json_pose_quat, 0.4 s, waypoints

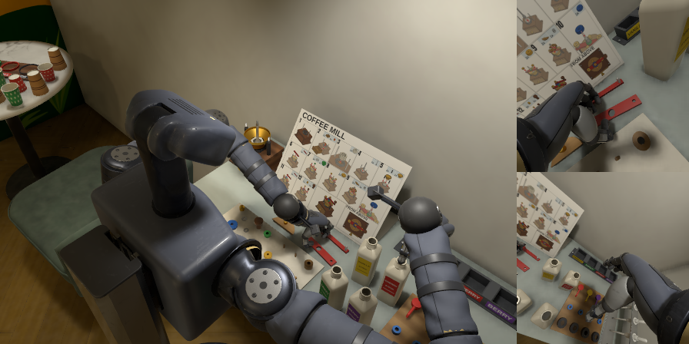R 440 -329 1140, 0 0 -100, 100 0 0, 96, tips 15 -12 123, 21 106 124, 4 106 125, -13 107 122, -28 104 102. L 486 -41 831, -6 -13 -99, -98 18 4, 20, tips 16 -23 106, 17 -71 107, 7 -43 74, -10 -40 66, -21 -39 59. Base. Camera -221 -497 1939, 51 51 -70, 70 -71 -1
{"right": {"position": [0.440, -0.329, 1.140], "rotation": [0.001, -0.707, -0.707, 0.000], "gripper": 0.096, "thumb": [0.015, -0.012, 0.123], "index": [0.021, 0.106, 0.124], "middle": [0.004, 0.106, 0.125], "ring": [-0.013, 0.107, 0.122], "little": [-0.028, 0.104, 0.102]}, "left": {"position": [0.486, -0.041, 0.831], "rotation": [0.067, 0.639, -0.766, 0.031], "gripper": 0.020, "thumb": [0.016, -0.023, 0.106], "index": [0.017, -0.071, 0.107], "middle": [0.007, -0.043, 0.074], "ring": [-0.010, -0.040, 0.066], "little": [-0.021, -0.039, 0.059]}, "base": [0.000, 0.000, 0.000]}

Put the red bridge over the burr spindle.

{"left": {"position": [0.486, -0.041, 0.794], "thumb": [0.016, -0.022, 0.106], "index": [0.017, -0.071, 0.108], "little": [-0.020, -0.039, 0.059]}}
